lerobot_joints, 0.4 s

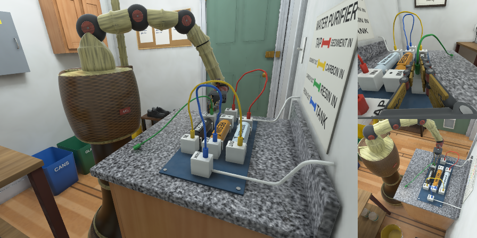R joints -50 79 6 70 -59 97 -22, 541 250 93, 33 -94 -10, -94 -34 2, 14. Torso joints 450. Base. Camera 955 -460 357, -62 70 -36, 76 64 -6
{"j1.pos": -50.5, "j2.pos": 79.3, "j3.pos": 6.4, "j4.pos": 70.0, "j5.pos": -59.3, "j6.pos": 96.8, "j7.pos": -21.9, "grip.pos": 11, "t1.pos": 449.9, "forward.pos": 0.0, "left.pos": 0.0, "turn_left.pos": 0.0}

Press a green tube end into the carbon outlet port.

{"j1.pos": -50.4, "j2.pos": 80.6, "j3.pos": 6.3, "j4.pos": 68.8, "j5.pos": -59.2, "j6.pos": 96.2, "j7.pos": -22.2, "grip.pos": 0, "t1.pos": 449.4, "forward.pos": 0.1, "left.pos": 0.2, "turn_left.pos": 0.0}
